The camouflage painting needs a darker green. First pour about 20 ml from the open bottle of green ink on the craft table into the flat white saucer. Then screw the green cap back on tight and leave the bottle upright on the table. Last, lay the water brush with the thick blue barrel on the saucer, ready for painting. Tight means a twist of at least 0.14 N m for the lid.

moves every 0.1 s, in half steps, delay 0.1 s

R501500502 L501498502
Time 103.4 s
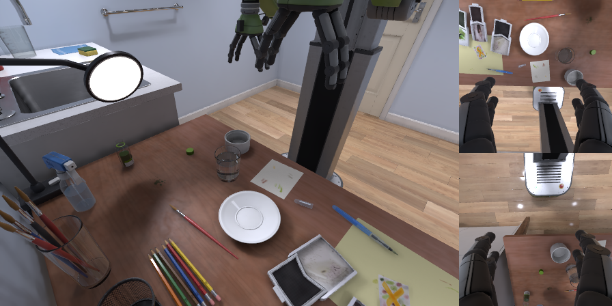C539 R516558454500600500569500428126t518426647i518574647m482574647r482426647e556524514 L531533352500600500431500572126t518574647i518426647m482426647r482574647e584492403

R501504502 L501502502
R503514501e499516498 L501514502e499516498
R503528501e499530498 L504530503e500532500
R501542502e499542498 L504542503e500542500
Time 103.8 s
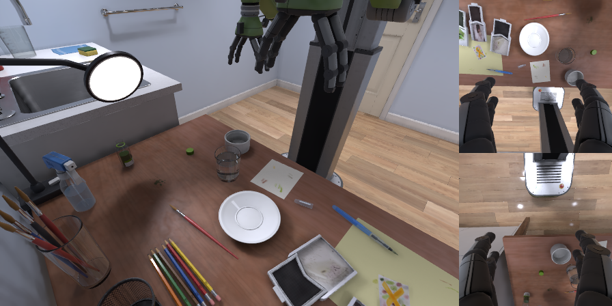C539 R516561454500600500569500428126t518426647i518574647m482574647r482426647e556525514 L531535352500600500431500572126t518574647i518426647m482426647r482574647e584494403

R501550502e500550500 L501550502e499550498
R501550502e499552498 L501550502e497550499
R501546502e499548498 L501546502e499546498
R501544502e499546498 L501542502e499544498
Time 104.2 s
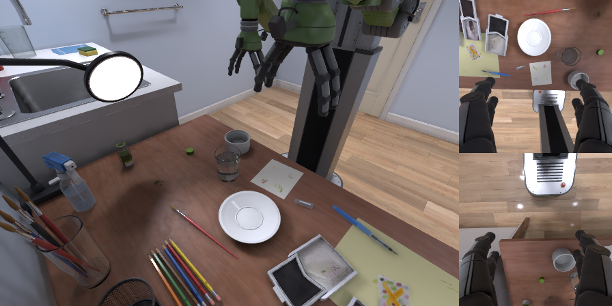C539 R516570454500600500569500428126t518426647i518574647m482574647r482426647e556535514 L531545352500600500431500572126t518574647i518426647m482426647r482574647e584504403

R503544501e499546498 L501542502e499546498
R503542501e499544498 L501542502e499544498
R501540502e499540498 L501540502e499542498
R501540502e500540500 L503538501e499542498
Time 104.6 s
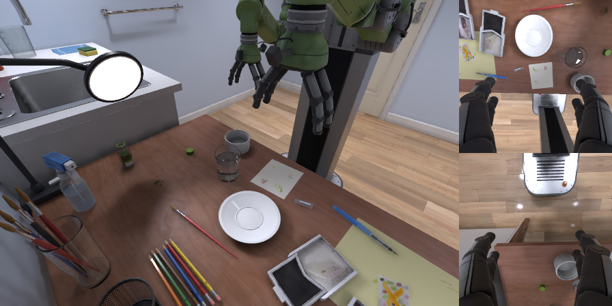C539 R516581454500600500569500428126t518426647i518574647m482574647r482426647e556545514 L531556352500600500431500572126t518574647i518426647m482426647r482574647e584514403

R501538502e499540498 L503536501e499540498
R501528502e497532499 L502528504e497534499
R501514502e497518499 L501514502e497518499
Re499504498
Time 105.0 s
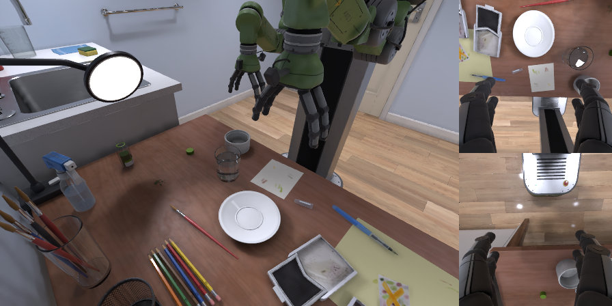C539 R516588454500600500569500428126t518426647i518574647m482574647r482426647e556553513 L531563352500600500431500572126t518574647i518426647m482426647r482574647e584522403

Re497502499 Le497500499
hold
hold
R498500496501496502500t500501500i500499500m500499500r500501500 L505500502496498502500t500499500i500501500m500501500r500499500
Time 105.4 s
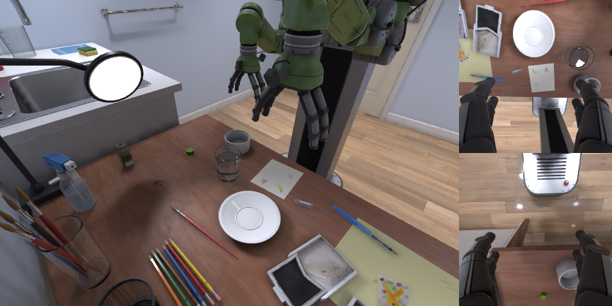C539 R516588454500600500569500428126t518426647i518574647m482574647r482426647e556554513 L531563352500600500431500572126t518574647i518426647m482426647r482574647e584522403

R494500492499490503500t500507500i500494500m500494500r500506500 L511502499495498503500t500493500i500507500m500507500r500493500
R485500487500482504500t500512500i500488500m500488500r500512500 L520504495491494504500t500488500i500512500m500512500r500488500
R475498481502474508500t500511500i500489500m500489500r500511500 L530506492486492507500t500489500i500511500m500511500r500489500
R467498474501464511500t500509499i500490499m500490499r500510499 L539508490480490510500t500491500i500511500m500511500r500489500
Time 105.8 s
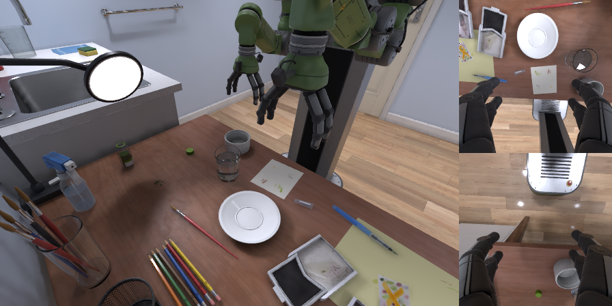C539 R514589452498600500574501433118t518433647i518567647m482567647r482433647e555554512 L533564351498600496429501570118t518567647i518433647m482433647r482567647e586525405

R463498469502456513500t500506500i500489500m500489500r500511500 L545510487478488513500t500494500i500511500m500511500r500489500
R459500466503452514500t500505500i500489500m500489500r500511500 L547512486478486513500t500495500i500511500m500511500r500489500
R456500464501450515500t500505500i500488500m500488500r500512500 L548512485477486511500t500495500i500511500m500511500r500489500
R454498465501450515500t500507500i500489500m500489500r500511500 L548512483476486510500t500493500i500511500m500511500r500489500
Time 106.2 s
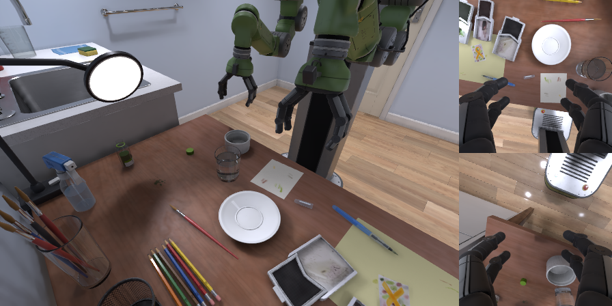C539 R504589444489599500592511463092t518444647i518552647m482552647r482448647e551554506 L543566347489597478422505562092t518556647i518448647m482448647r482552647e596537411

R454498465501450515500t500508500i500489500m500489500r500511500 L546512484477486511500t500492500i500511500m500511500r500489500
R454498465501450515500t500508500i500495500m500495500r500505500 L547512486475486512500t500492500i500505500m500505500r500495500
R454500465501450515500t500508500i500496500m500496500r500504500 L547512486475486512500t500492500i500505500m500505500r500495500
R455498466501450515500t500509500i500498500m500498500 L545512487477486511500t500491500
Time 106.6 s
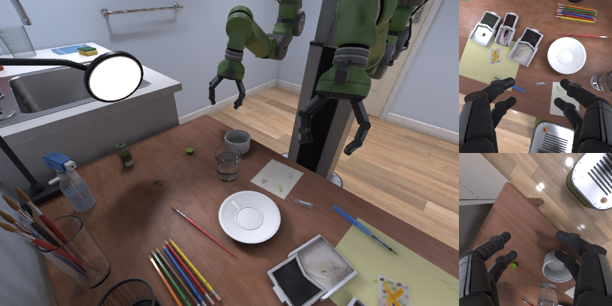C539 R494588436479598495598521499072t518453647i518541647m482541647r482459647e547556499 L553569343484590459415509553072t518547647i518458647m482458647r482542647e605548419

R455498466501450515500t500501500i500492499m500492499r500508499 L547512486477486511500t500501499i500506499m500506499r500494499
R457498466504452518500t500501500i500499500m500499500r500501500 L547512486477486511500t500494499i500514498m500514498r500486498
R459500466506454522500t500502500i500497500m500497500r500503500 L546512484475486512500t500499500i500501500m500501500r500499500
R465498468509458522500i500502500m500502500r500498500 L546512484474486510500t500496500i500496500m500496500r500504500
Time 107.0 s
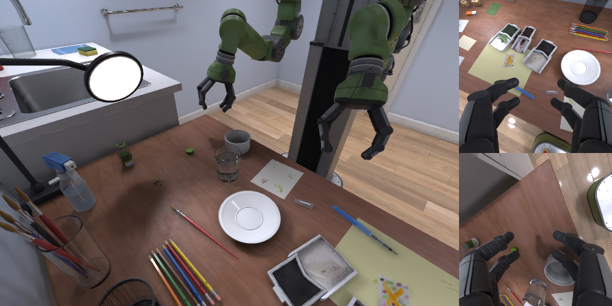C539 R484588428471595489589531535063t518458647i518537646m482537646r482463646e543556495 L562571339481580443410509542057t518541646i518468646m482468646r482532646e613558428

R465496470513460527500i500502500m500502500 L545512487476488510500r500507501
R470496470515462531500r500498500 L547512486477488511500i500496500m500496500
R473498473517464534500 L546512484475486512500
R473498473518466536500 L546514484475486512500r500501500
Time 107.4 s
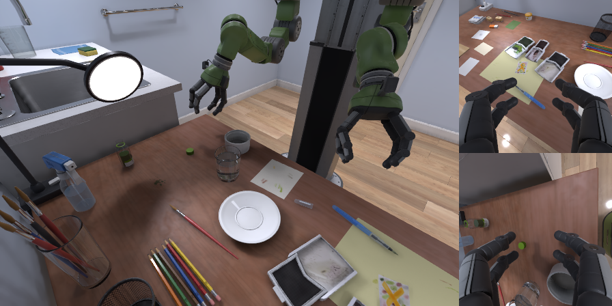C539 R476588421456589488567541562062t518461647i518539647m482539647r482462646e542557491 L572573335481566428405507531061t518539646i518462646m482462646r482538647e621565437

R473496473516466537500 L544512485475486512500
R473496473516466537500 L544512485477486511500
R473498476518466536500 L540512487477488511500
R473496476518466536500 L535510490480490510500
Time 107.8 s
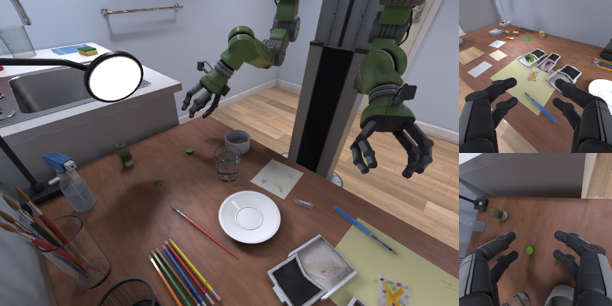C539 R470587415437576486537545581062t518461647i518539647m482539647r482461647e543559490 L582576331484551416402503521062t518539646i518461646m482461646r482539647e626571446

R473498476517468534500 L528508493484492508500
R474498475517468534500 L520504495489494505500
R473498476518466536500e504508505 L512502497493496504500e502518504
R473498476518466536500 L506500499
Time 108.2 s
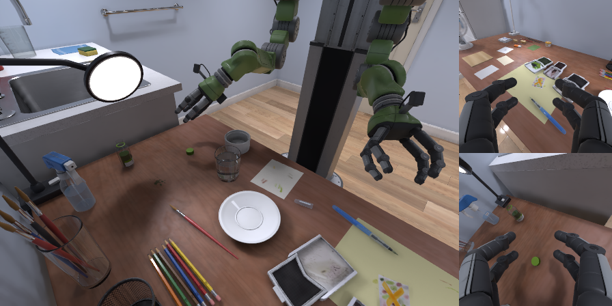C539 R463586409424561478505539592062t518461647i518539647m482539647r482461647e544562490 L587577329486542410401500515062t518539646i518461646m482461646r482539647e629573451

R473498476518466536500
R470498475517468534500
R466506476516470532500
R460516477513474531500
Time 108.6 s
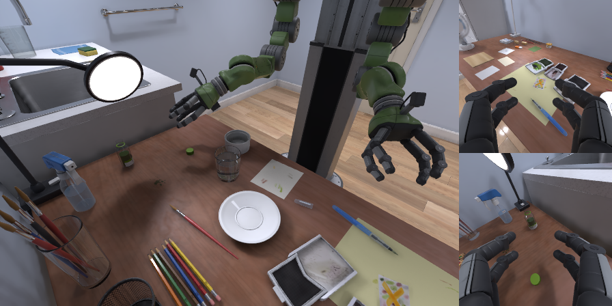C539 R456586402417545466474523594062t518461647i518539647m482539647r482461647e545564492 L587577329486540410401499515062t518539646i518461646m482461646r482539647e629575451

R456528475512480530500
R452536474510486524500
R450544475508490521500
R452542479506494517500
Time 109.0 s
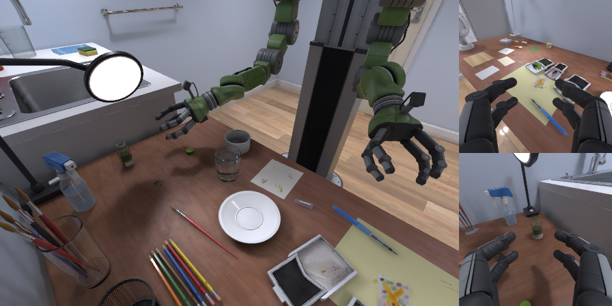C539 R447592396415531458458507590062t518461647i518539647m482539647r482461647e541567489 L587577329486541410401499515062t518539646i518461646m482461646r482539647e629575451

R461536484504496513500
R473526491502498508500
R485516496500498504500
hold
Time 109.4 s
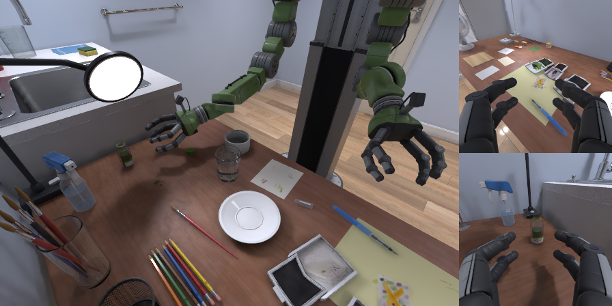C539 R440598393414525457455501589062t518461647i518539647m482539647r482461647e536569483 L587577329486541410401500515062t518539646i518461646m482461646r482539647e629575451

R499500503
hold
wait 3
R499496503
L502496504
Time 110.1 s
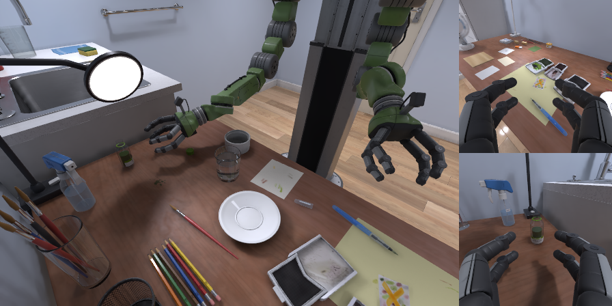C539 R439599392414525456455500589062t518461647i518539647m482539647r482461647e535570483 L587577329486541410401499515062t518539646i518461646m482461646r482539647e629575451

R502498504501500502500
R502498504
R501498502
hold
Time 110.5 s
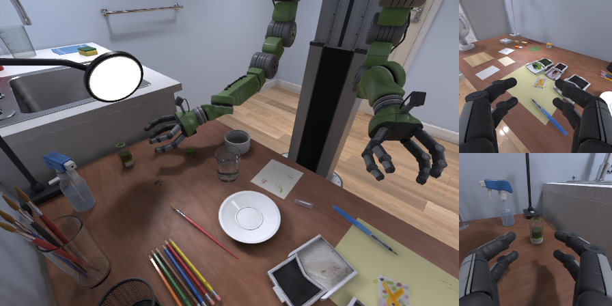C539 R439599393414524456455500589062t518461647i518539647m482539647r482461647e535570483 L587577329486541410401499515062t518539646i518461646m482461646r482539647e629575451

R497500499t500501500i500498500m500498500r500502500
R490502498t500506499i500491499m500491499r500509499
R479508494t500502500i500498500m500498500r500502500
R465514488500496500500t500505499i500494499m500494499r500506499
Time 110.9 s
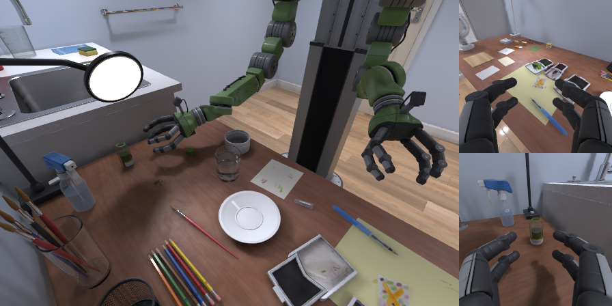C539 R437600392414524456455500589055t518464646i518535646m482535646r482466646e535569482 L587577329486541410401499515062t518539646i518461646m482461646r482539647e629575451

R452520483t500509499i500488498m500488498r500512498
R446522480497496499500t500501500i500498500m500498500r500502500
R445520478497496499500t500499501i500503501m500503501r500497501
R448516476
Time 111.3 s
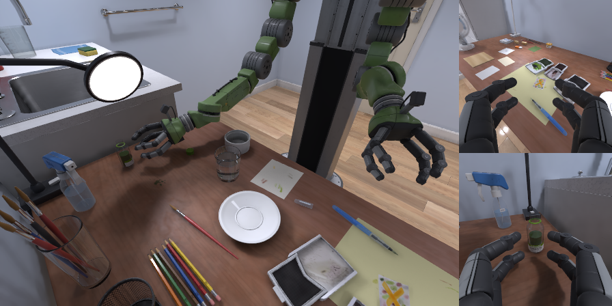C539 R426604388415524454452501588044t518468646i518529646m482529646r482472646e527567476 L587577329486541410401499515062t518539646i518461646m482461646r482539647e629575451

R459512480
R471508485
R482504491t500505500i500495500m500495500r500505500e471464472
R491500495i500495500m500495500r500505500
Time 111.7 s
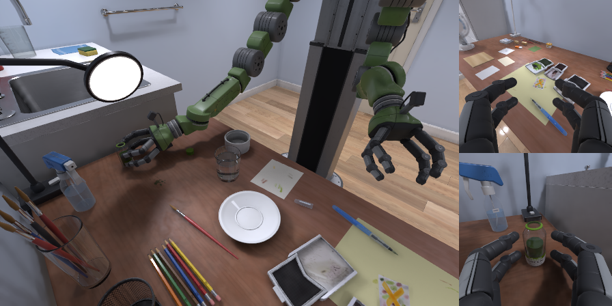C539 R418607383415524453452501588051t518466647i518533647m482533647r482467647e518562468 L587577329486541410401500515062t518539646i518461646m482461646r482539647e629575451

Rt500505500i500495500m500495500r500505500
Rt500506500i500495500m500495500r500505500 L501500502
Rt500506500i500495500m500495500r500505500
Rt500506500i500495500m500495500r500505500
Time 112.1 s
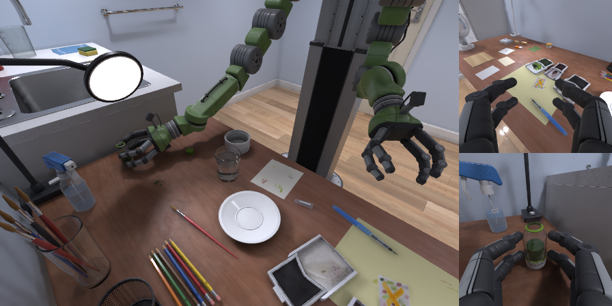C539 R417607383415524453452501588037t518474647i518527647m482527647r482473647e516559466 L587577329486541410401499515062t518539646i518461646m482461646r482539647e629575452

Rt500506500i500495500m500495500r500505500
Rt500501500i500499500m500499500r500501500
Rt500507497i500490497m500489497r500510497
Rt500513495i500480493m500480493r500519493
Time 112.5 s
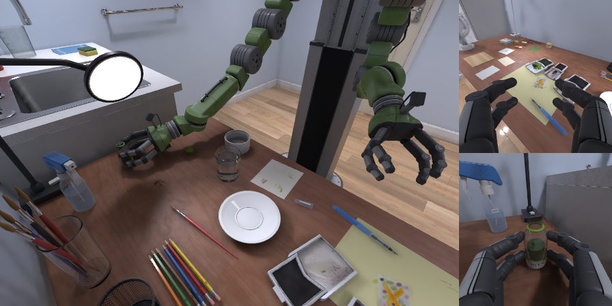C539 R417607383415524453452501588032t518477647i518525647m482526647r482475647e516558466 L587577329486541410401499515062t518539646i518461646m482461646r482539647e629575452

Rt500518493i500474490m500473490r500526490
hold
Ri500476491r500524491
Rm500475491
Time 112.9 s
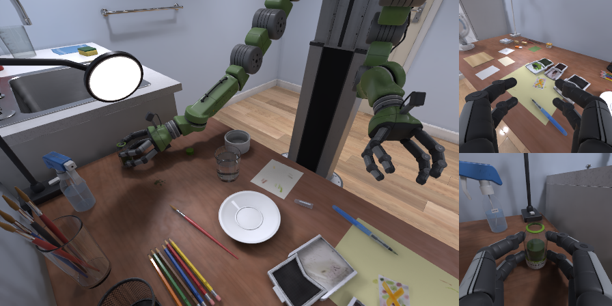C539 R417607383415524453452501588028t518478646i518523646m482524646r482477646e516558466 L587577329486541410401499515062t518539646i518461646m482461646r482539647e629575452

hold
R503494501
R506488499
R519480493500498500500e518512509
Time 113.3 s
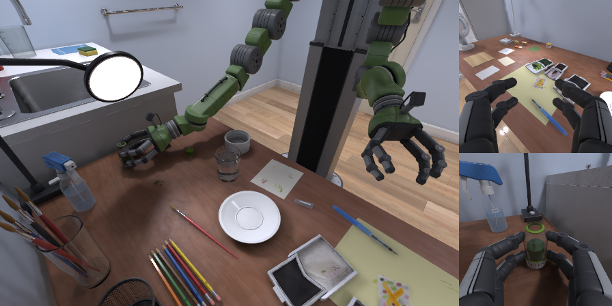C539 R418607383415524453452501588028t518478646i518523646m482524646r482477646e516559466 L587577329486541410401499515062t518539646i518461646m482461646r482539647e629575452

R533470486502498499500e528520511
R549464478502496499500e534516510 Le499500498
R567464468500494500500
R578466460499490498500
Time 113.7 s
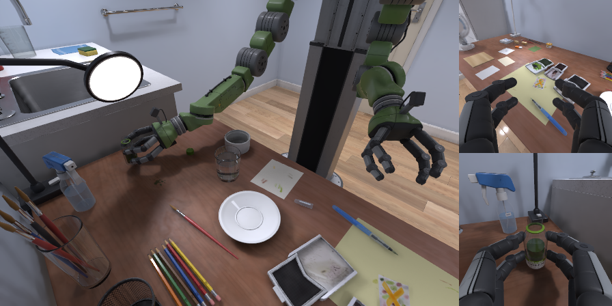C539 R425601378416525451450500586028t518478646i518523646m482524646r482477646e521562468 L587577329486540410401499515062t518539646i518461646m482461646r482539647e629574452

R584466457500490496500
R585464456497488495500
R587460455495486494500
R586458453493486490500
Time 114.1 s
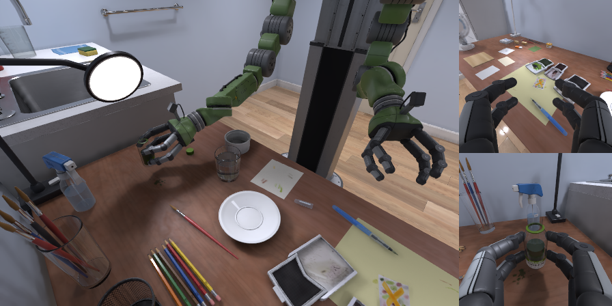C539 R444594368422527444443503582028t518478646i518523646m482524646r482477646e530563469 L587577329486541410401499515062t518539646i518461646m482461646r482539647e629574452

R585454454492486488500
R586454453491486486500
R586454453491486486500
R586460453490488485500
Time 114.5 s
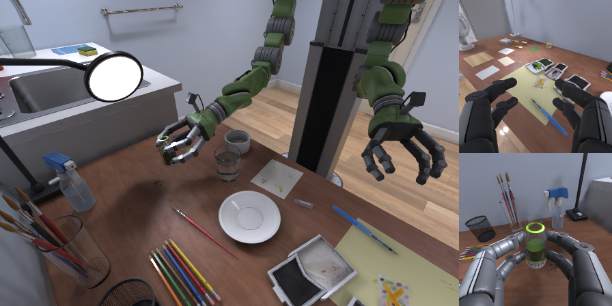C539 R463585358430531435436513575028t518478646i518523646m482524646r482477646e536561469 L587577329486541410401499515062t518539646i518461646m482461646r482539647e629574452

R588470453489490481500
R589484450487494478500
R589498450485500474500
R589508450483504470500
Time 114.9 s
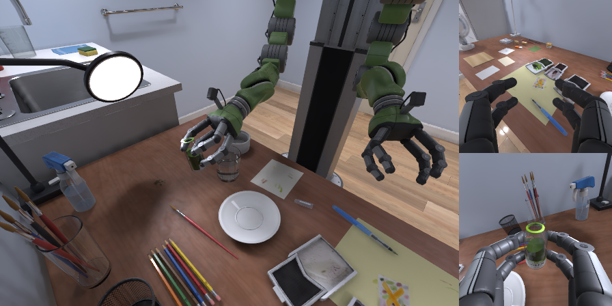C539 R480580348438534429434527570028t518478646i518523646m482524646r482477646e542559466 L587577329486541410401499515062t518539646i518461646m482461646r482539647e629574452

R591510449482506469500
R591514449482506469500
R591514449482506469500
R585518452482506469500
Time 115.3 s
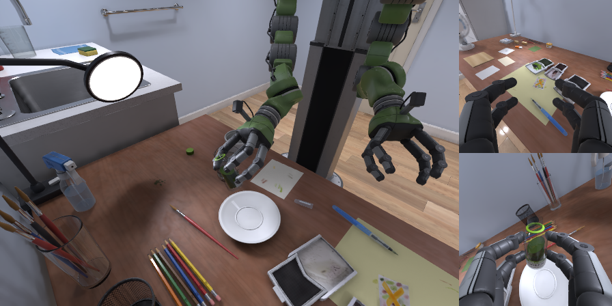C539 R502584335444538427447552567028t518478646i518523646m482524646r482477646e547556459 L587577329486541410401499515062t518539646i518461646m482461646r482539647e629574451

R577524458483506466500
R564532467483506466500
R549540474482506469500
R538546482483504470500
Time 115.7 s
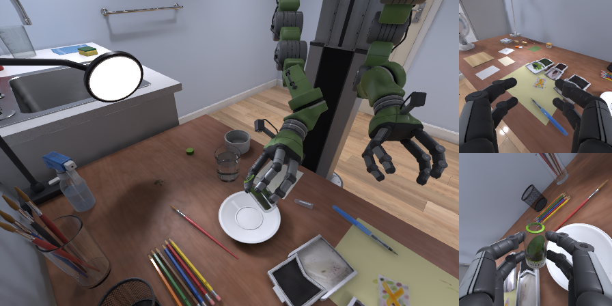C539 R517590326450542424466571562028t518478646i518523646m482524646r482477646e553552450 L588577329486541410401499515062t518539646i518461646m482461646r482539647e629574452

R529544486486504471500
R518534491489504477500
R512522497492502484500
R506510499
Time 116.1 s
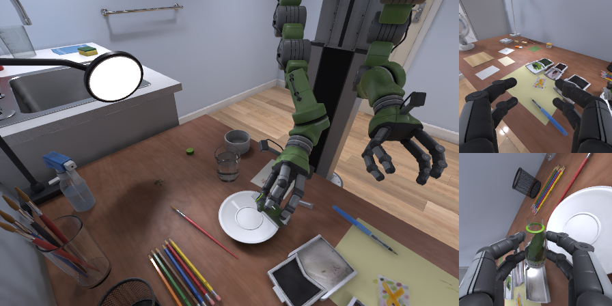C539 R523599322455543422482581555028t518478646i518523646m482524646r482477646e554550446 L587577329486541410401499515062t518539646i518461646m482461646r482539647e629574452

R503502501498500496500
hold
R500500504500500500500
hold
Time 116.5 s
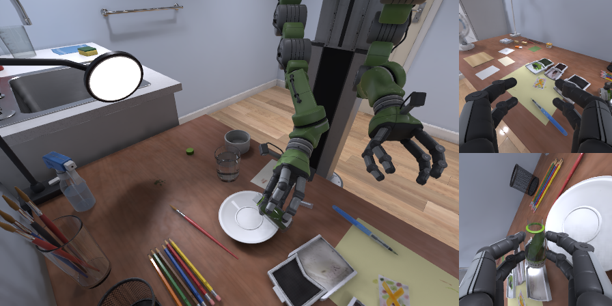C539 R524600322456543421484582554028t518478646i518523646m482524646r482477646e554550445 L587577329486541410401499515062t518539646i518461646m482461646r482539647e629574452

hold
hold
hold
hold
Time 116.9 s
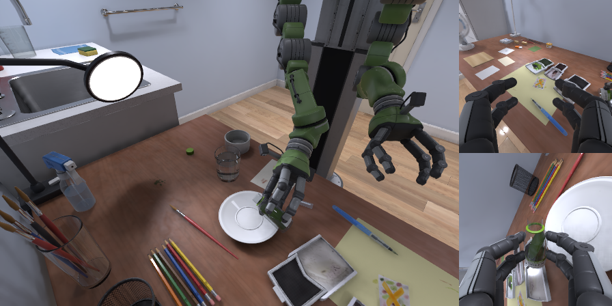C539 R524600322456543421484582554028t518478646i518523646m482524646r482477646e554550445 L587577329486541410401499515062t518539646i518461646m482461646r482539647e629574452

hold
hold
hold
hold
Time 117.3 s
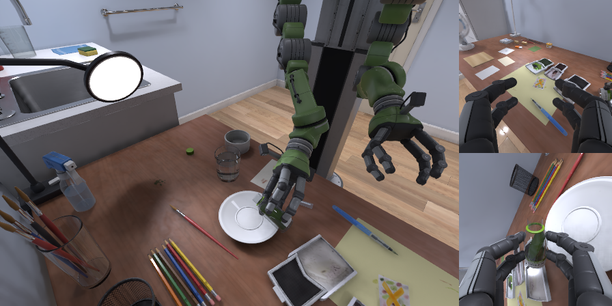C539 R524600322456543421484582554028t518478646i518523646m482524646r482477646e554550445 L587577329486541410401499515062t518539646i518461646m482461646r482539647e629574452

hold
R502496504498500496500
R504494503494500492500
R504496503490498485500
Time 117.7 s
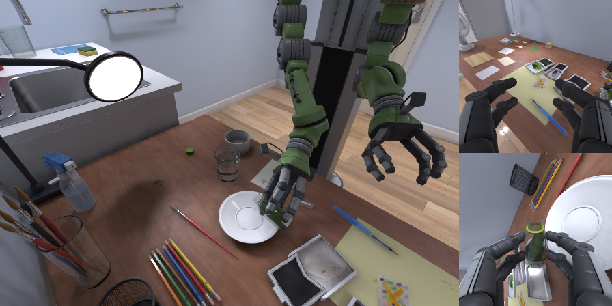C539 R524600322457543421485583554028t518478646i518523646m482524646r482477646e554550446 L587577329486541410401499515062t518539646i518461646m482461646r482539647e629574452

R504496503486498480500
R502496504484498477500
R500498504483498475500
R499498503481500476500
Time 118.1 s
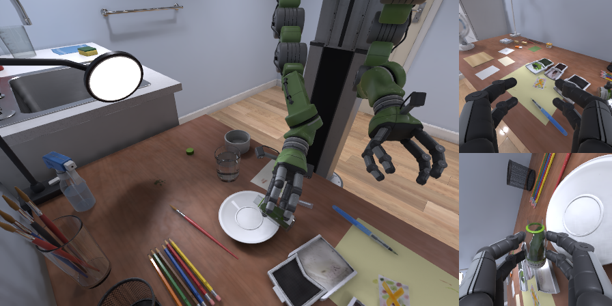C539 R525600322464541416498589545028t518478646i518523646m482524646r482477646e552554449 L587577329486541410401499515062t518539646i518461646m482461646r482539647e629574452

R499500503482500477500
R501498502487500482500
R500500504492500488500
R500498504495500494500
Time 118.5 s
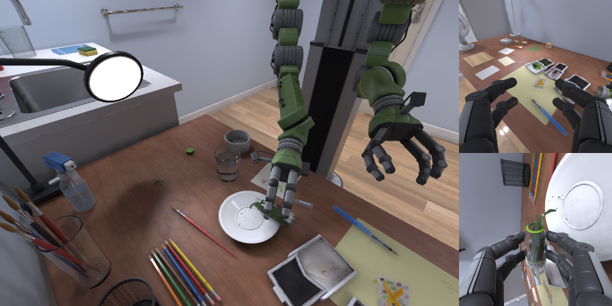C539 R525600322470537412511593536028t518478646i518523646m482524646r482477646e551556451 L587577329486541410401499515062t518539646i518461646m482461646r482539647e629574452

hold
R499496503499500498500
R499496503499500498500
R499496503498500496500
